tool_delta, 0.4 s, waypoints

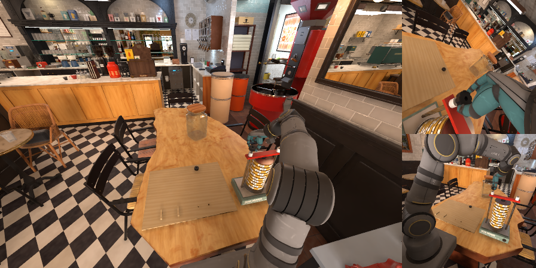R 246 419 509, 0 100 0, -56 0 83, 16, tips 12 19 104, 12 58 105, 5 38 53. Base. Camera 788, 0 56 83, 100 0 0

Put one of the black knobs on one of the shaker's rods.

R501501509498504500485t501517496i502484495m500500500 B500500500
